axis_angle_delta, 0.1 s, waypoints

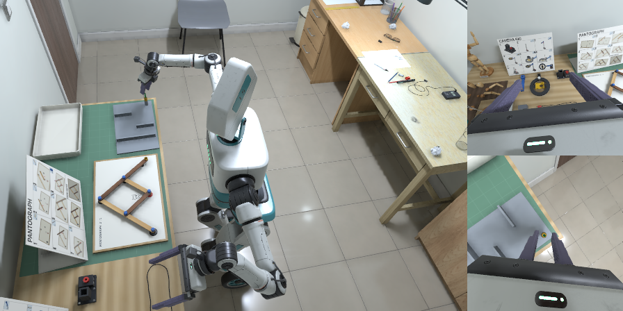R 416 -677 124, 26 -21 -94, -63 -77 0, 34. L 381 503 377, 83 0 -56, 3 -100 4, 128. Base. Camera 299 891 1510, -17 -60 -78, -98 17 8

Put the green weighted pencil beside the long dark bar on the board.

right position: 0.0 0.1 -1.2; rotation: -0.29 0.25 0.92 0.8
base: 0.0 0.0 0.0
